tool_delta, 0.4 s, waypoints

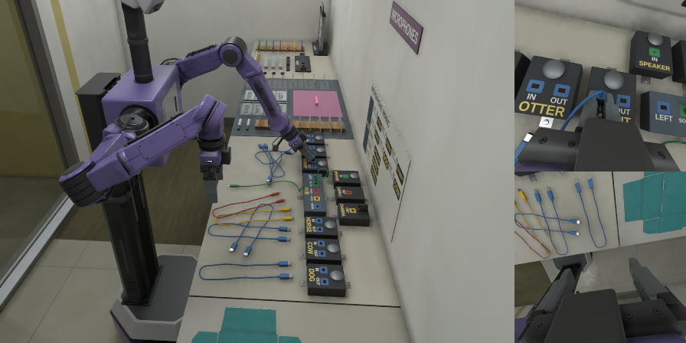R -113 620 890, 1 100 0, -6 0 -100, 94. L 226 890 1505, 66 75 -4, -6 0 -100, 15. Base. Camera 951, 0 54 84, 100 0 0

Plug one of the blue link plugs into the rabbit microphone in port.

R504499501500500500500 L494499505500497500485 B500500500
